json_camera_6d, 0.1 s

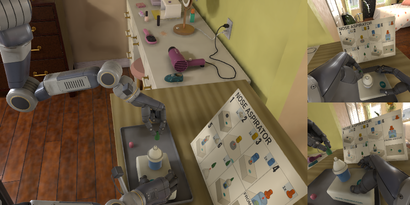R 13 239 923, 6 -9 99, 98 -18 -8, 71, tips 15 4 124, 21 90 125, 4 89 125, -13 90 122, -21 82 110. L 9 94 918, 14 96 22, -95 20 -25, 0, tips 15 -38 124, 16 -58 125, 6 -45 62, -10 -42 56, -22 -42 51. Base. Camera 861, 1 -77 -64
{"right": {"position": [0.013, 0.239, 0.923], "rotation": [-0.182, -0.980, -0.077, 0.981, -0.177, -0.075], "gripper": 0.071, "thumb": [0.015, 0.004, 0.124], "index": [0.021, 0.090, 0.125], "middle": [0.004, 0.089, 0.125], "ring": [-0.013, 0.090, 0.122], "little": [-0.021, 0.082, 0.110]}, "left": {"position": [0.009, 0.094, 0.918], "rotation": [0.285, 0.177, -0.942, -0.948, 0.197, -0.250], "gripper": 0.000, "thumb": [0.015, -0.038, 0.124], "index": [0.016, -0.058, 0.125], "middle": [0.006, -0.045, 0.062], "ring": [-0.010, -0.042, 0.056], "little": [-0.022, -0.042, 0.051]}, "base": [0.000, 0.000, 0.000]}

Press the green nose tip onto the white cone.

{"right": {"position": [0.010, 0.242, 0.927], "rotation": [-0.167, -0.982, -0.084, 0.985, -0.162, -0.063], "gripper": 0.071, "thumb": [0.015, 0.004, 0.124], "index": [0.021, 0.090, 0.125], "middle": [0.004, 0.090, 0.125], "ring": [-0.014, 0.091, 0.122], "little": [-0.026, 0.078, 0.111]}, "left": {"position": [0.005, 0.109, 0.904], "rotation": [0.247, 0.181, -0.952, -0.961, 0.168, -0.218], "gripper": 0.000, "thumb": [0.016, -0.052, 0.119], "index": [0.018, -0.045, 0.121], "middle": [0.006, -0.045, 0.062], "ring": [-0.010, -0.042, 0.056], "little": [-0.021, -0.041, 0.052]}, "base": [0.000, 0.000, 0.000]}
